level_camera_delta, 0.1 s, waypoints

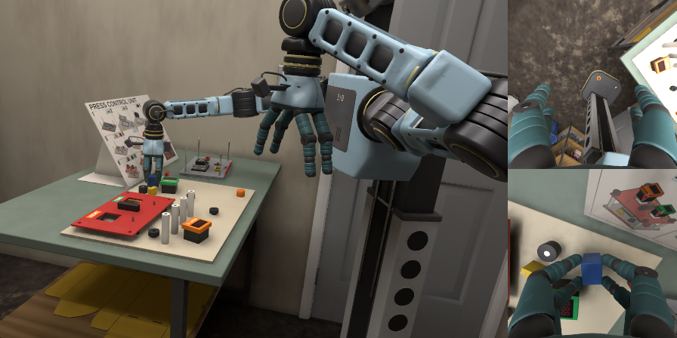R -301 397 1157, 0 100 0, -16 0 99, 25, tips 19 -22 130, 19 20 130, -19 20 130, -19 -20 130. L 76 146 592, 0 100 0, -59 0 81, 112, tips 19 66 131, 19 -66 131, -19 -66 131, -19 66 131. Base. Camera 1237, 3 28 96, 100 -9 0

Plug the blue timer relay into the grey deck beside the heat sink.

R500500500500502500482t500520492i500470485m500469485r500530485 L500500500 B500500500
